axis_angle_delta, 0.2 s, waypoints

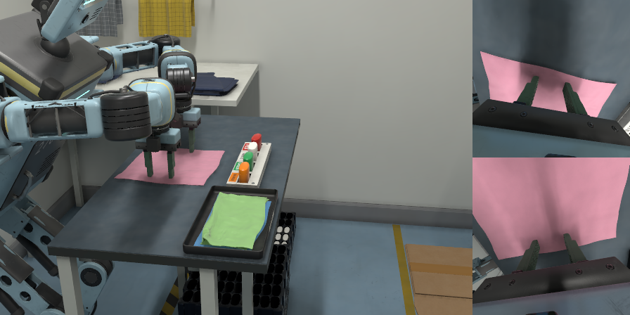R 375 57 21, 1 1 -100, 100 -3 1, 49. L 380 253 17, 0 0 -100, 100 -2 0, 49. Base. Camera 843 -1302 642, -17 91 -38, 98 18 -2

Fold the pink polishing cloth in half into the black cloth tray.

right position: 0.0 0.0 -0.6; rotation: -0.03 0.06 1.00 0.5
left position: 0.0 0.0 -0.4; rotation: 0.67 -0.73 0.09 0.5
base: 0.0 0.0 0.0
